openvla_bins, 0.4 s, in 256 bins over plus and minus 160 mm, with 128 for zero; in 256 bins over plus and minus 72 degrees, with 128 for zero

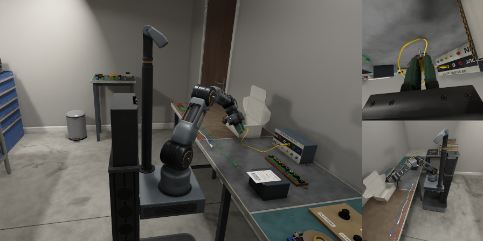R 356 58 1374, 40 91 -15, 73 -21 65, 10. Base. Camera 598, 6 -94 -35

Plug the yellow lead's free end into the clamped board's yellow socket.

161 144 61 114 114 101 1 128 128 128
